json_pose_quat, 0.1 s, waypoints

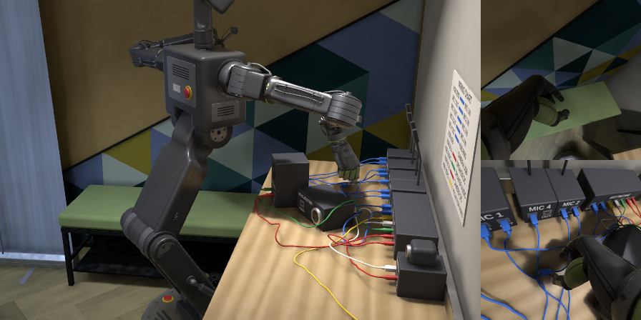R 408 -313 55, 21 31 -93, -3 -94 -33, 24, tips 15 20 124, 15 75 125, 7 44 74, -10 40 66, -21 39 60. L 413 390 292, 29 -47 -84, -60 -77 22, 10, tips 15 -29 124, 15 -64 125, 6 -44 74, -10 -41 66, -21 -39 60. Base. Camera -899 -1624 794, 51 78 -35, 84 -55 0
{"right": {"position": [0.408, -0.313, 0.055], "rotation": [0.163, -0.981, 0.034, -0.100], "gripper": 0.024, "thumb": [0.015, 0.020, 0.124], "index": [0.015, 0.075, 0.125], "middle": [0.007, 0.044, 0.074], "ring": [-0.010, 0.040, 0.066], "little": [-0.021, 0.039, 0.060]}, "left": {"position": [0.413, 0.390, 0.292], "rotation": [0.187, 0.915, -0.282, 0.218], "gripper": 0.010, "thumb": [0.015, -0.029, 0.124], "index": [0.015, -0.064, 0.125], "middle": [0.006, -0.044, 0.074], "ring": [-0.010, -0.041, 0.066], "little": [-0.021, -0.039, 0.060]}, "base": [0.000, 0.000, 0.000]}

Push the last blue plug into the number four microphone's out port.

{"right": {"position": [0.410, -0.314, 0.054], "rotation": [0.011, -0.992, 0.040, -0.119], "gripper": 0.025, "ring": [-0.010, 0.040, 0.065], "little": [-0.022, 0.039, 0.059]}, "left": {"position": [0.414, 0.390, 0.292], "rotation": [0.188, 0.917, -0.278, 0.216], "index": [0.015, -0.064, 0.126], "middle": [0.005, -0.044, 0.074]}}
